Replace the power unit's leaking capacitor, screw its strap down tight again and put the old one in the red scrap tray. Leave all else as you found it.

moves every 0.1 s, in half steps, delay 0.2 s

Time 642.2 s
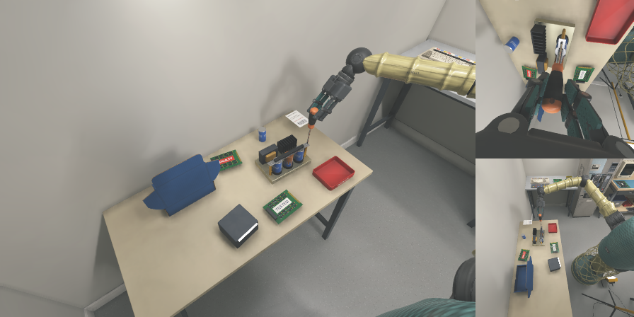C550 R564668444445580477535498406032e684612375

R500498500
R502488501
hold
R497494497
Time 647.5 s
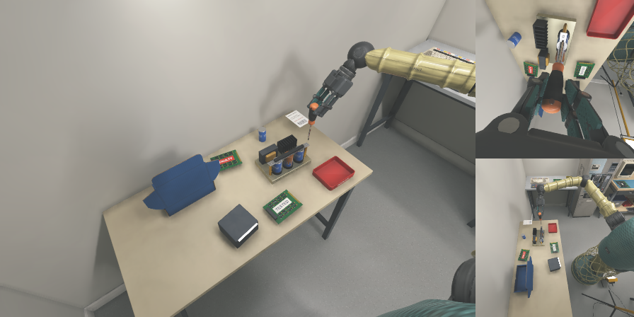C550 R563662443443579477535498407032e684612375

hold
hold
R498512495501500503500
R500528496500502504500
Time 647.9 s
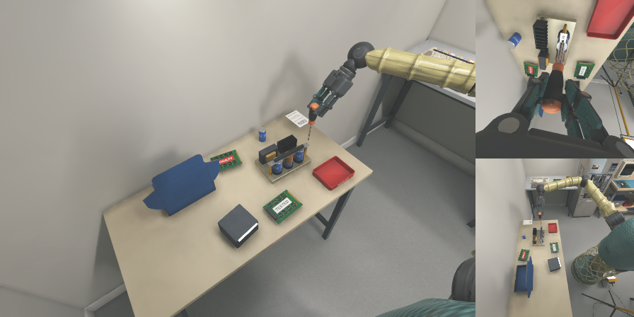C550 R564662444443579477535498406032e684612375

R501532498
R500526500
R500514500
hold
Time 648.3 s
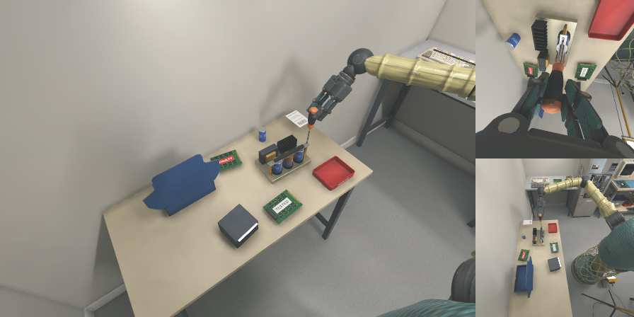C550 R564668443441578477535498406032e685615375

R499500497
R499500497
hold
R500504500
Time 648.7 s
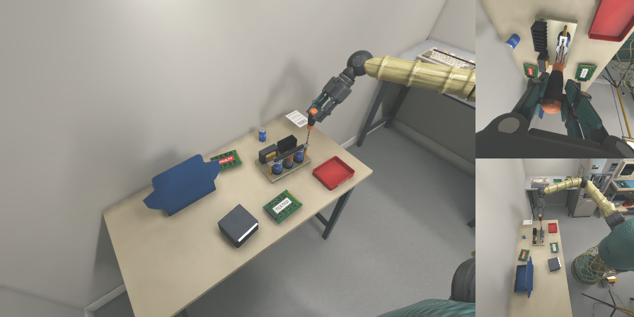C550 R564669443441578477535499406032e685615375

R498508499
hold
hold
hold
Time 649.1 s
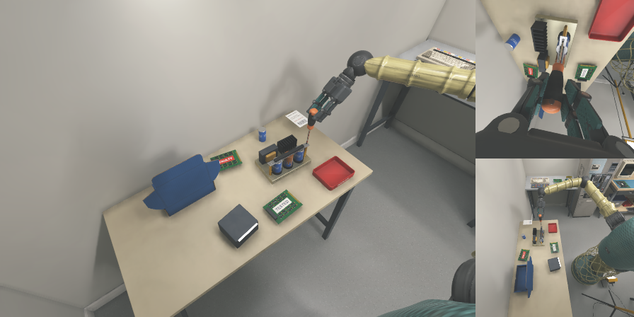C550 R564669443441577477535499406032e685615375

R498506499504500486500
R499504497509500476500
R496502498512500470500
R496502498512500468500
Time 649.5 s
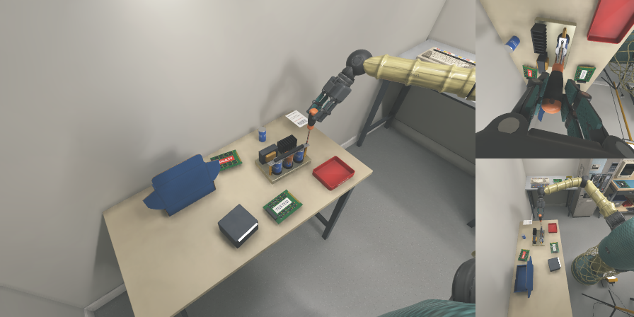C550 R564669443445581478535498406032e685614375

R497502501513500466500
R499502502512502468500
R499502502512502468500
R497502501514500469500
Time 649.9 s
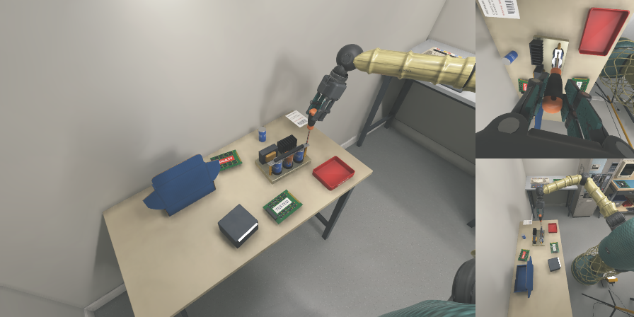C550 R563668443465592485535498406032e679606377

R496502500514500469500
R496502500513500473500
R500504500508500482500
R502504501
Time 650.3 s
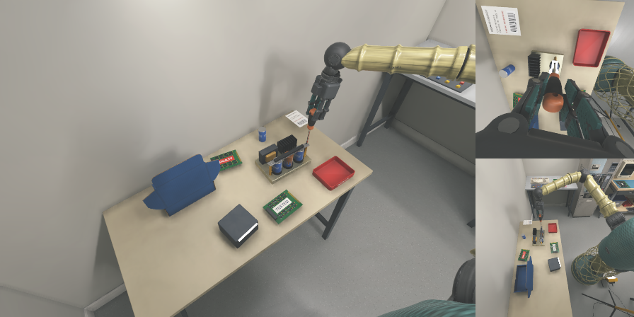C550 R563667443486599492534498406032e670596379

hold
hold
R493506501502460496500
R488506501502416496500
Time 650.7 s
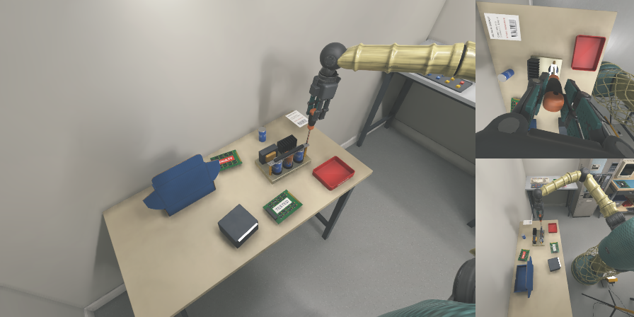C550 R563667443490599494534498406031e667593379

R488506503501400498500
R490506502500398500500
R493506501500398500500
R493506501500396500500e481514513
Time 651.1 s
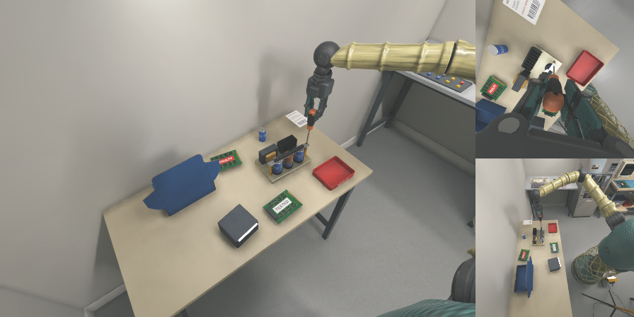C550 R561667444496599491580497440031e663592382

R492506498500394500500
R491506496500392500500
R492506494502388501500
R492506494502388501500
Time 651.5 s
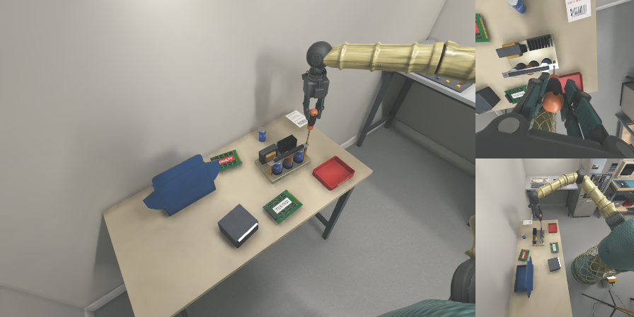C550 R560667444504599491599497514031e658594384

R494506495500390500500
R494506493497388501500
R497506492497388501500
R498506490499388502500
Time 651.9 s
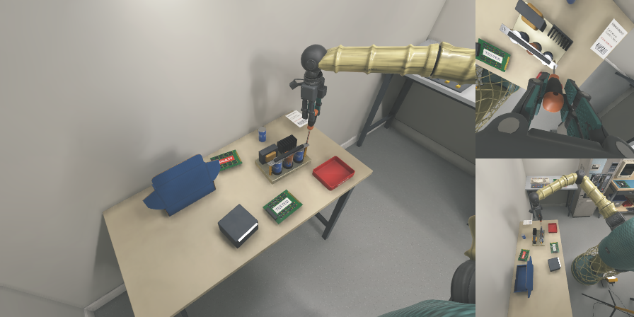C550 R558667443510599497556496583031e656595385

R501506489497390501500
R501506489498392499500
R502506492498392499500e526524497
R505506494496394498500e529526496
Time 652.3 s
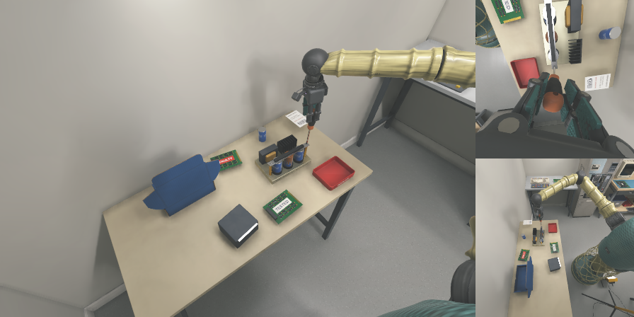C550 R558667441509599506476496597031e659597385

R507506494496396498500e529524494
R507506494496398498500e529526494
R507506494497398497500e525522494
R509506495497400497500
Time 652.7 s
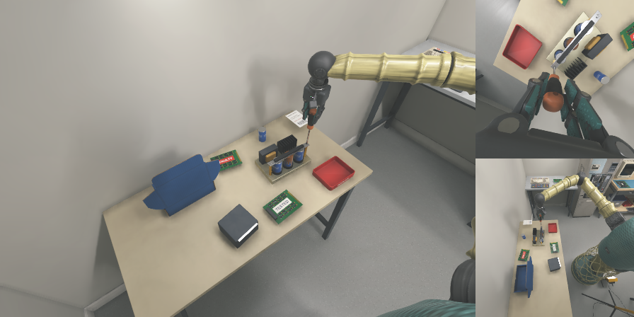C550 R559667440503599511415496552031e666601383

R508506497497402497500
R508506502499404497500
R507506503499402497500
R505506503500426496500
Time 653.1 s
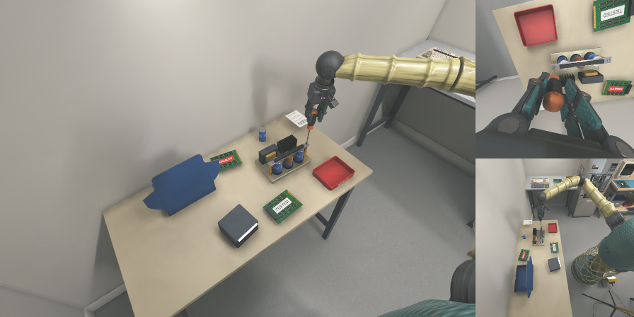C550 R561667440495599510402497480031e671606382

R503506499502464496500
hold
R500506500499498497500
hold
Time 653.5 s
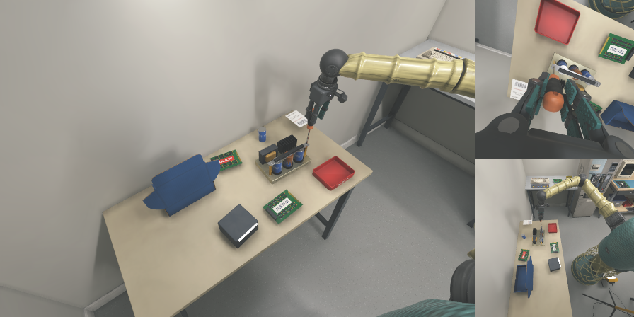C550 R561667440491599508419498441031e674608381

hold
R501492498
R501478498499506497500
R496466498501542498500
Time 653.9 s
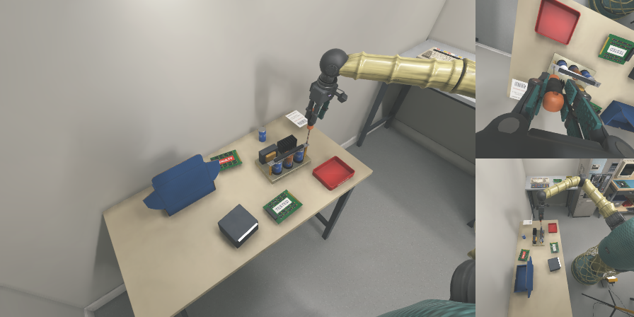C550 R562667440491599507419497441031e673608381

R490462493500578500500
R483472490500592500500
R475486488500594500500
R471494487500594500500e464476512
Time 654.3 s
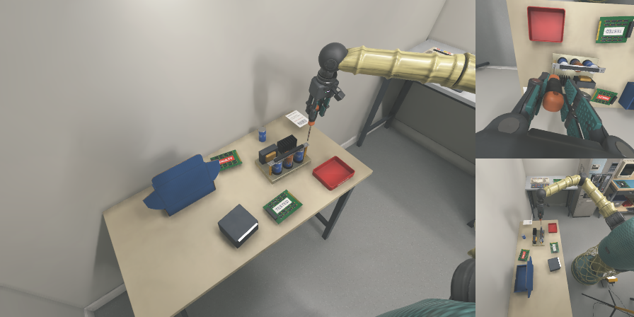C550 R561661440495599509403498476031e672604381

R468496488500594500500e461478513
R466496487499592502500
R461496484499594502500e450458508
R460496482499598502500e446454506
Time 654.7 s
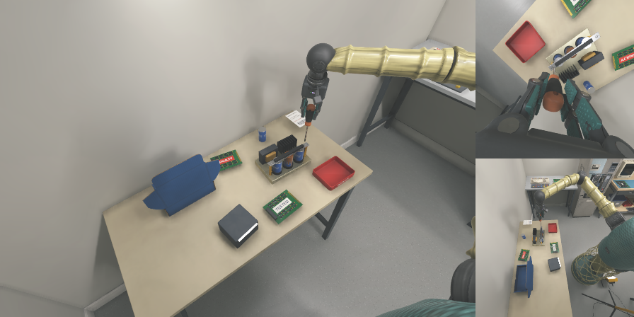C550 R554659437503599510411498545031e664599383

R457494482500600500500
R459496483500598500500
R459498483499598502500
R459500483499600502500
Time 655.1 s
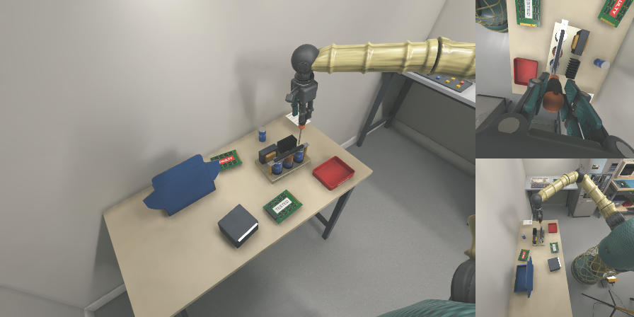C550 R546659434509599506465498594031e653590385

R458500481498602499500
R458498481500602500500
R460498482500602500500
R463498481499604502500
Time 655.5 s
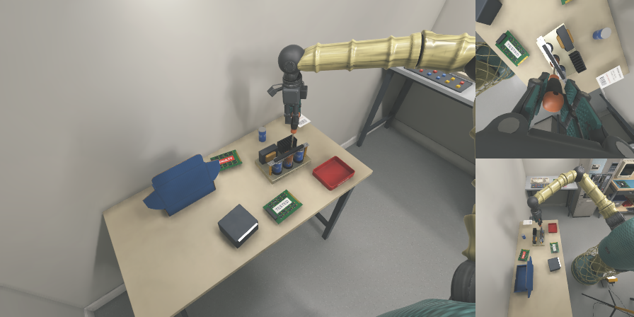C550 R537659431510599498539498592031e642583386

R464500479499602502500
R465502480500600500500
R468500479500602500500e481480493
R471502478500602500500
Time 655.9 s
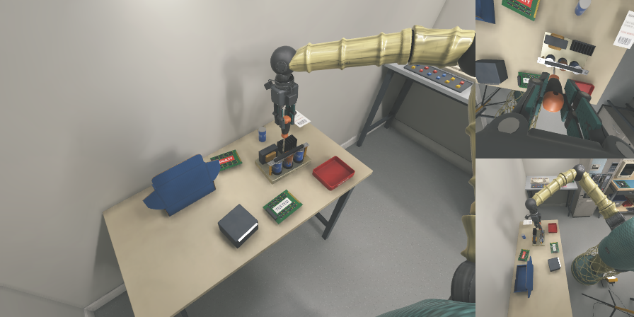C550 R529659427505600492592498538031e635578385

R473502477500602500500
R475502477500602500500
R477502478500602500500
R480502477499604502500
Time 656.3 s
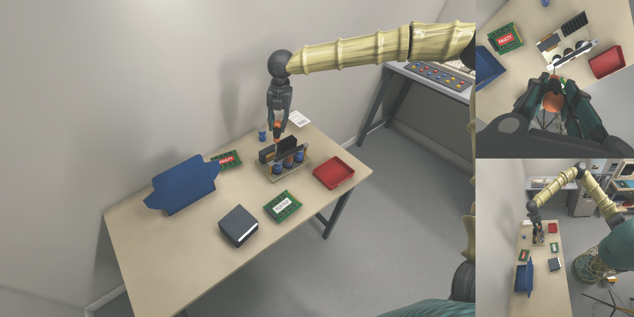C550 R523660422498600491593498463031e631573383

R484502482499594502500
R492500490498556499500
hold
hold
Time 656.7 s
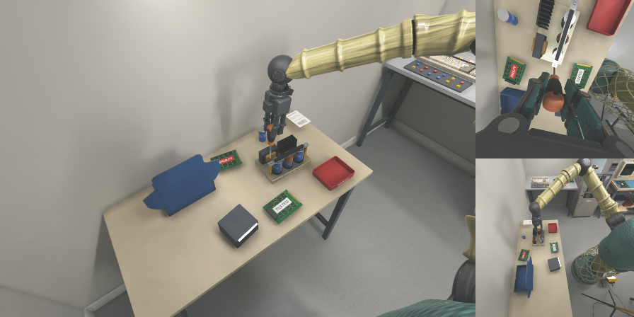C550 R519661418492599494546499411031e628564378

hold
hold
R499500497
R501508498
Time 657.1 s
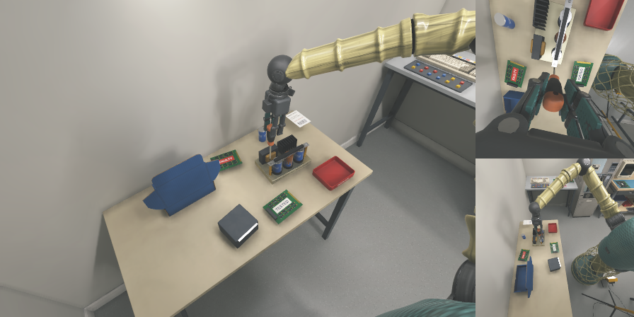C550 R519661419492599494544498410031e628563377

R504516500
R504520502
R504520502
R500520500
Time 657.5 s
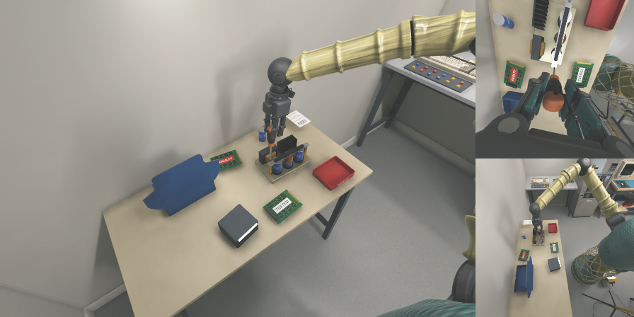C550 R519663419492599494544498410031e628564378

R499520497502500501500
hold
hold
hold
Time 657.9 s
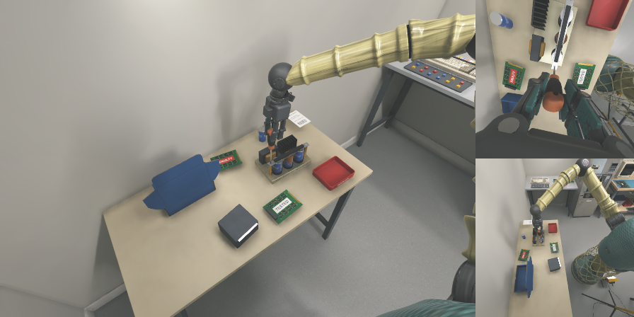C550 R519667419492599495544499410031e627565379

hold
R498506504501456498500
R497506505501412498500
R495506506500394500500
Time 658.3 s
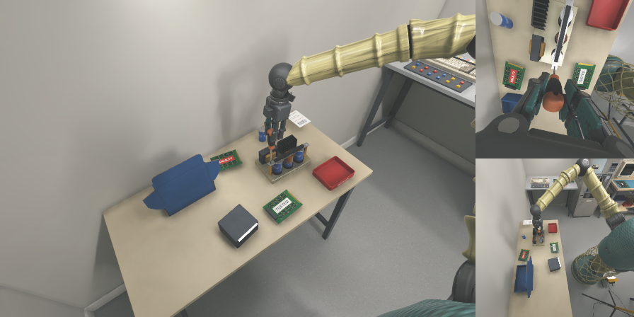C550 R519667419492600494548499412031e628565379

R493506506500392500500
R493506501502390501500
R492506498502390501500
R492506498500390500500
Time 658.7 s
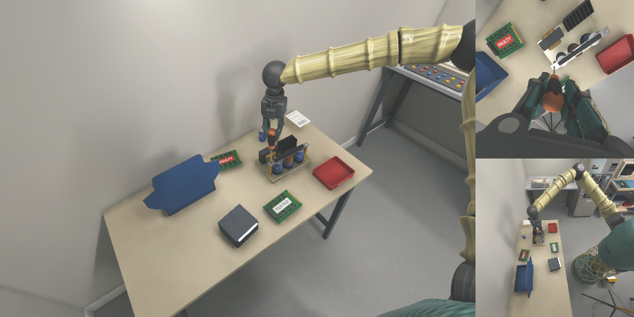C550 R518667420499600490596498471031e626573384

R492506498500390500500
R494506495499390502500
R494506493499392502500
R496506494500390500500
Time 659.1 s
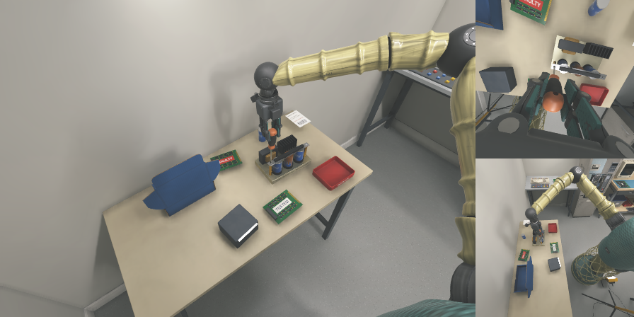C550 R516667420507600493586498551031e623578387

R497506492500388500500
R499506493498388499500
R502504492498390499500
R503504493498392499500
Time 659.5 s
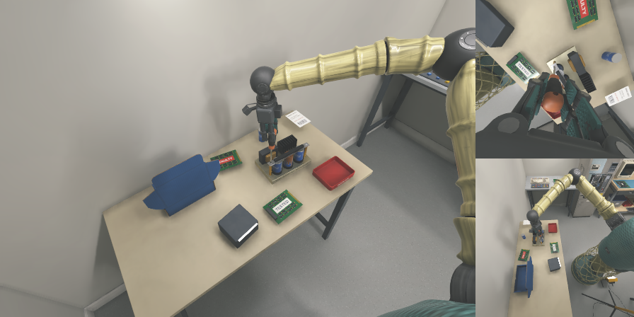C550 R515667418510599501520497598031e623582389

R504504491498390499500
R506504492498390499500
R507504494499390497500e532530508
R508504497499392497500
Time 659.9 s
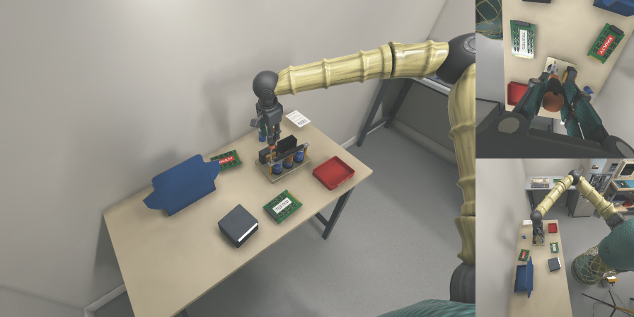C550 R516667416507599508442497582031e627585390

R510504498497394497500
R510504498499398497500
R509504500500398496500
R508504502500400496500
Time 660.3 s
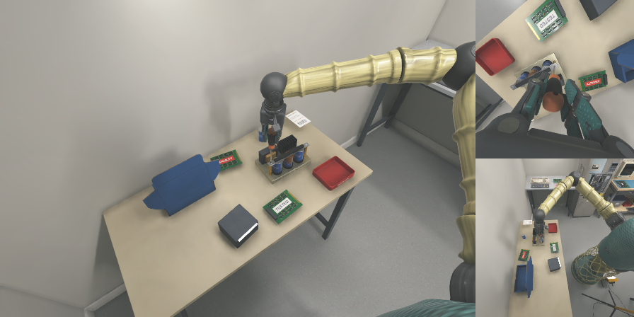C550 R517667416499599511401497515031e634591391

R510504502500402496500
R508504502502420496500
R505504503502456496500
R502498501
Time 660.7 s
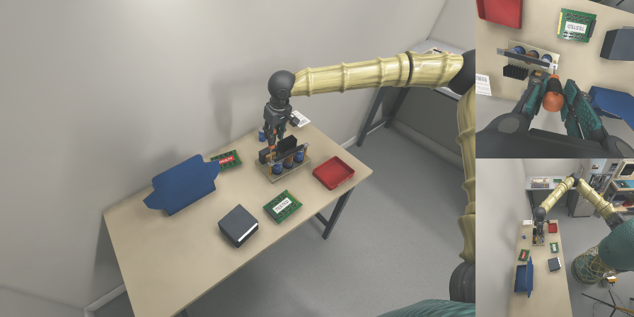C550 R518667416492599508416497445031e641596391

R502486501
R500474500502516496500
R497468497501552498500e488482497
R493470492500582500500
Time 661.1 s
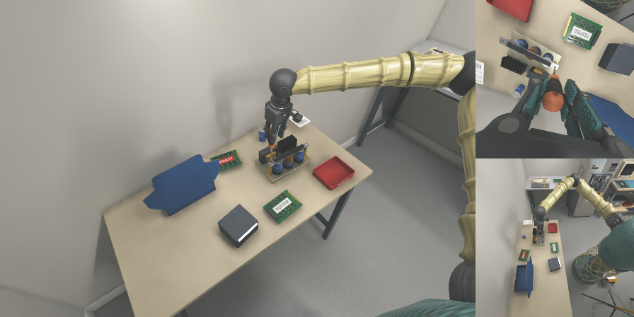C550 R519665416492599507422499437031e642597391

R489482495500596500500
R490492498498600499500
R492498498499602502500
R493500501499604502500
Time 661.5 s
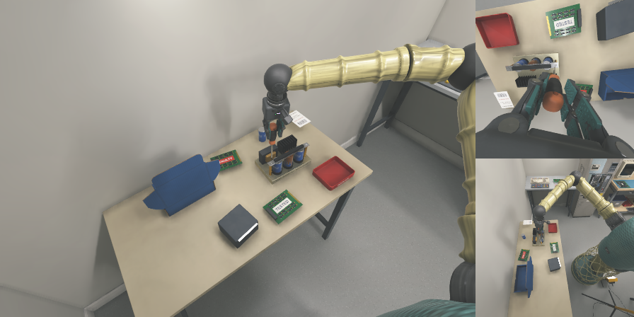C550 R518661416499599510400499494031e638591390

R493498501500604500500
R492500503500604500500
R491500505500604500500
R495498506500608500500e475486497
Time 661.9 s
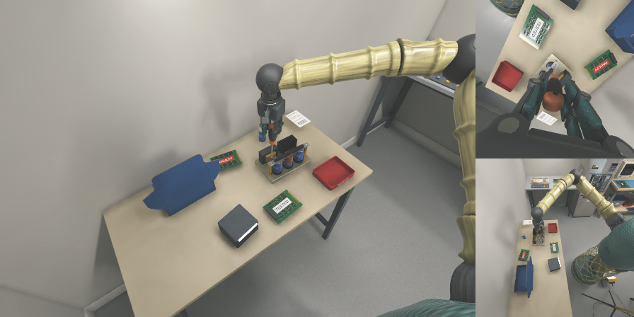C550 R516660416506599509425499567031e631585389

R497498505500608500500
R499500506499610502500
R497498505499610502500
R500498504500610500500
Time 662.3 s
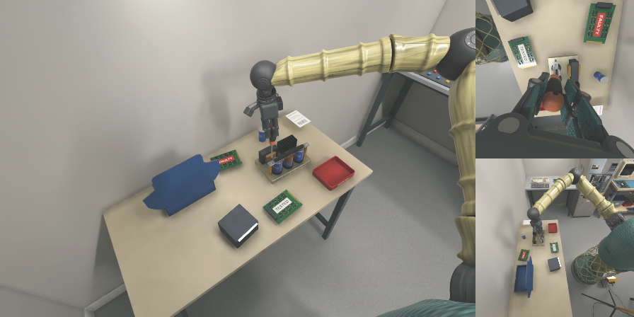C550 R515661418510599502497499600031e625582388

R502498505500610500500
R505498504500610500500
R507498503500610500500
R508500502500610500500
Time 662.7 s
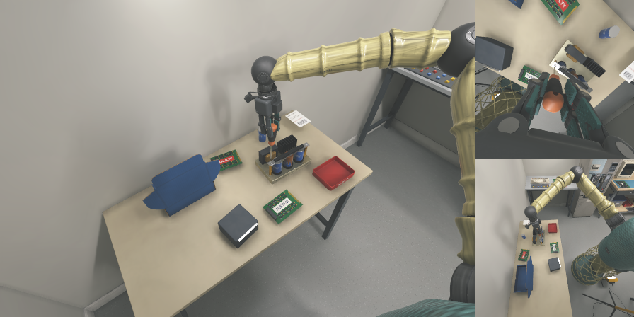C550 R516661419507600494573499569031e623578387

R506498501500608500500
R505498498500608500500
R506498496500606500500
R507498494498604499500
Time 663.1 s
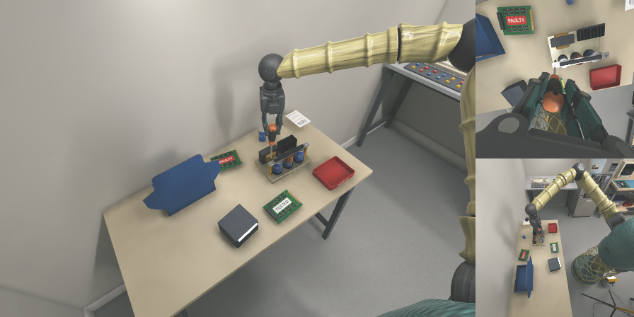C550 R517661420500600491600499493031e625573384

R505498494498606499500
R503498495500590500500
R503498495500548500500
hold
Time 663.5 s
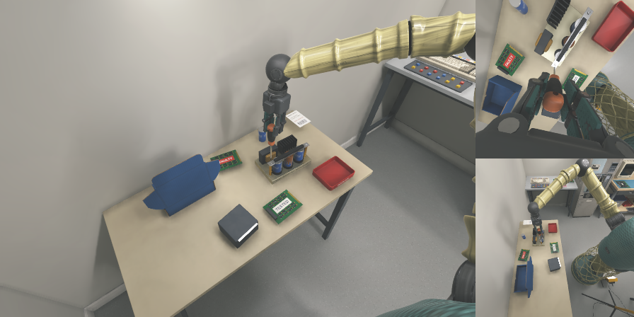C550 R519661419493600493565499424031e627565379

hold
hold
hold
hold
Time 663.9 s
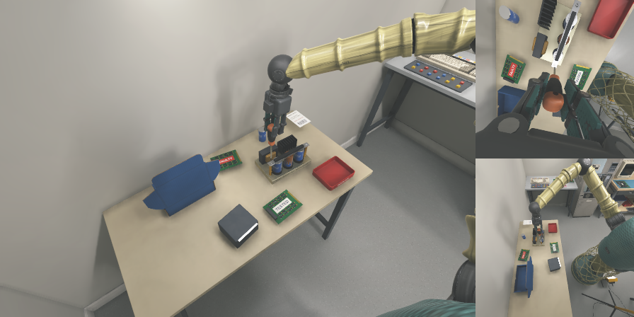C550 R519661419492600494555499416031e628563377

R500498500
hold
R500500500
hold
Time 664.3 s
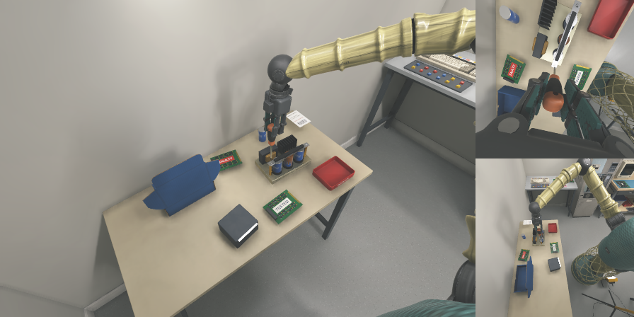C550 R519661419492600494555499416031e628563377

hold
R501516498500504500500
R502532501499508502500
R502534501
R500524500
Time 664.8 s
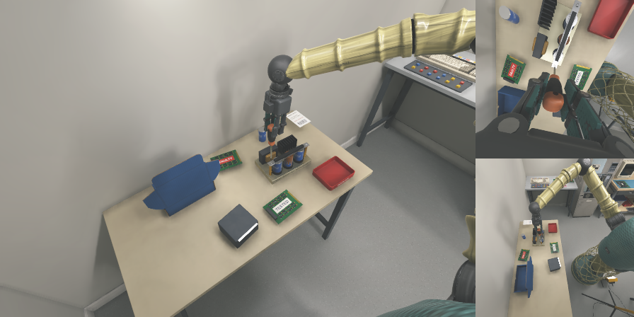C550 R519662419492600494554499416031e627563377

R499510497
hold
hold
hold
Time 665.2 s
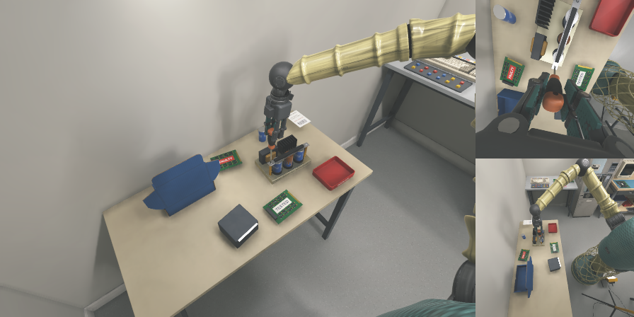C550 R520667419491599494552499415031e627565379

R497506501500456500500
R494506504500410500500
R493506506500392500500
R494506504500392500500
